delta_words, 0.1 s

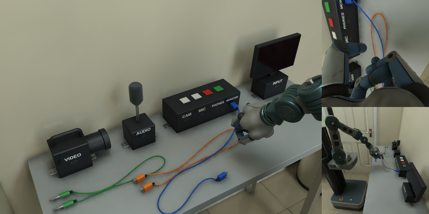R 230 673 764, -31 79 53, -29 45 -84, 21, tips 0 -39 158, -15 0 129, 0 0 150, 23 0 97. Base. Camera 785, -1 60 80, 100 2 0

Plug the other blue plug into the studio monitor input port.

R left 9 down 2 near 18 tipaway 3 ccw 5 tipright 8 close 1t500500500i498500497m500499499r501500501 B500500500
